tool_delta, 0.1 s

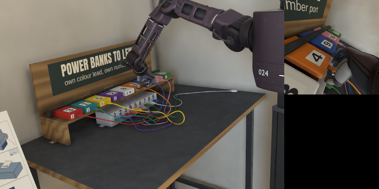R -29 381 1379, -20 96 20, 62 -3 78, 12, tips 14 22 91, 14 58 91, 6 36 60, -9 34 51, -18 34 47. Base. Camera 1322, -2 29 96, 100 9 0

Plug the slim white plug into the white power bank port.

R490499491502494500499t500500500i500499500m500500502r500500504l500499502 B500500500
